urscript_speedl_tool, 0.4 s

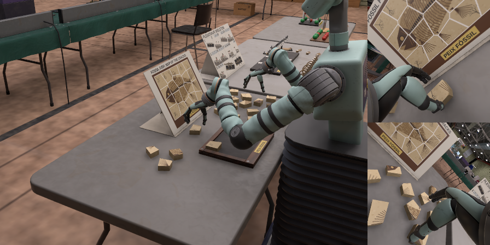R 365 666 1778, 0 100 0, -84 0 54, 81, tips 13 -10 103, 18 89 104, 3 90 105. L 69 719 1495, 0 100 0, 96 0 -29, 57, tips 13 -5 105, 18 -74 105, 3 -74 105. Base. Camera 771, 1 44 90, 100 -2 0

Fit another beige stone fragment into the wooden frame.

speedl(in_tool([0.000, 0.000, 0.000, 0.00, 0.00, 0.00]), a=5) # right
rq_move(0) # right
set_thumb([0.000, 0.000, 0.000]) # right
set_index([0.000, 0.000, 0.000]) # right
set_middle([0.000, 0.000, 0.000]) # right
speedl(in_tool([0.001, 0.000, 0.059, 0.00, 0.00, 0.00]), a=5) # left
rq_move(74) # left
set_thumb([0.000, 0.000, 0.000]) # left
set_index([0.000, 0.000, 0.000]) # left
set_middle([0.000, 0.000, 0.000]) # left
set_base([0.000, 0.000, 0.000])
